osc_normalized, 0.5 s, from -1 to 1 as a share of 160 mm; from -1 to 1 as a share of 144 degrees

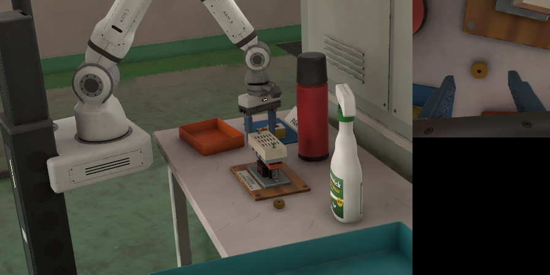R 439 -234 868, -1 0 -100, -100 -8 1, 65. Camera -471 -1783 1553, 40 84 -36, 89 -46 -8

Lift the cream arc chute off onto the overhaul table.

[-0.224, -0.472, 0.458, 0.001, -0.001, -0.078, -0.26]
